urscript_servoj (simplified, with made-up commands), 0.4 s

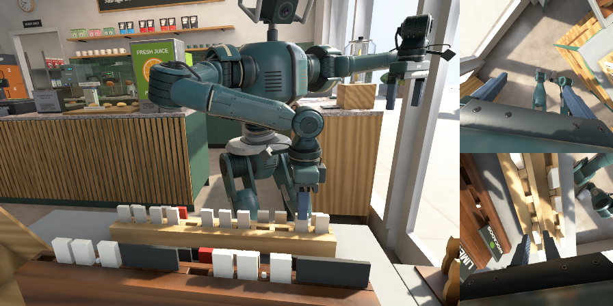R joints 86 45 -104 104 -97 74 4, 443 -195 106, 0 0 -100, -83 56 0, 26. L joints 97 60 -79 121 -78 103 -118, 373 238 307, 0 0 -100, 0 -100 0, 110. Torso joints 404. Base. Camera 839 -545 414, -87 38 -30, 42 91 -5
right: servoj([1.4968, 0.7853, -1.8146, 1.8084, -1.6958, 1.2979, 0.0681])
right: rq_move(195)
left: servoj([1.6975, 1.0463, -1.3834, 2.1038, -1.3612, 1.7919, -2.0545])
left: rq_move(0)
set_torso([0.404])
set_base([0.000, 0.000, 0.0000])

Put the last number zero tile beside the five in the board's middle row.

right: servoj([1.4543, 0.7706, -1.8290, 1.7806, -1.7302, 1.2587, 0.0678])
right: rq_move(255)
set_base([0.000, 0.000, -0.0001])
